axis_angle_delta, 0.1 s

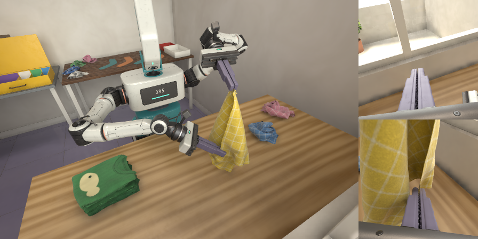R 593 83 949, 48 74 -47, 84 -54 0, 2. L 560 121 1203, 90 -23 -37, -24 -97 0, 2. Base. Camera 960 -233 1450, -75 31 -59, 42 91 -6

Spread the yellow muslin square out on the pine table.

right position: 0.0 0.0 0.0; gripper: 0.0
left position: 0.0 0.0 0.0; gripper: 0.0
base: 0.0 0.0 0.0
